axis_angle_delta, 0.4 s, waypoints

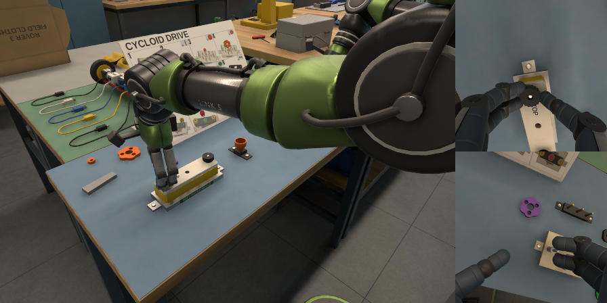R 391 -317 131, 45 -13 -88, 21 -95 25, 49, tips 0 -34 131, 12 33 132, -12 33 132. L 528 141 65, -3 4 -100, 89 -46 -5, 18, tips 0 19 145, 12 -16 147, -12 -17 146. Base. Camera 151 449 449, 47 -68 -56, -83 -56 0

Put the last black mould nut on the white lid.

right position: 0.0 0.0 0.0; rotation: -0.85 0.52 -0.04 0.4; gripper: 4.9; thumb: 0.0 0.0 0.0; index: 0.0 0.1 0.0; middle: 0.0 0.1 0.0
left rotation: -0.01 0.02 -1.00 55.8; gripper: 0.4; thumb: 0.0 -1.2 -0.5; index: 0.0 1.3 -0.5; middle: 0.0 0.7 -0.2
base: 0.0 0.0 0.0
